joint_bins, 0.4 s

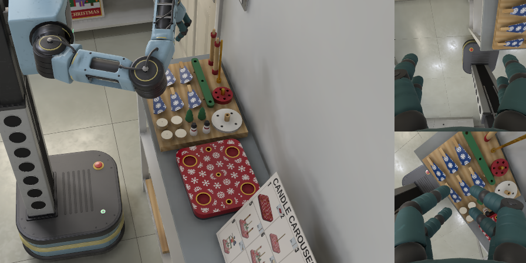R joints 88 32 -67 107 92 -101 104, 440 -55 311, 9 16 -98, 88 -48 1, 26, tips 19 -21 132, 19 21 131, -19 21 131, -19 -21 131. L joints 109 66 -88 117 -74 104 -37, 404 255 319, 0 0 -100, 0 -100 0, 112, tips 19 66 131, 19 -66 131, -19 -66 131, -19 66 131. Torso joints 727. Base. Camera 203 -1446 1475, 15 63 -76, 98 -19 4

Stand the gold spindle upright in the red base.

128 128 128 129 128 128 129 59 128 128 128 128 128 128 128 128 128 128 128 128 128 129 128 129 128 128 129 255 128 128 128 128 128 128 128 128 128 128 128 128 128 151 127 135
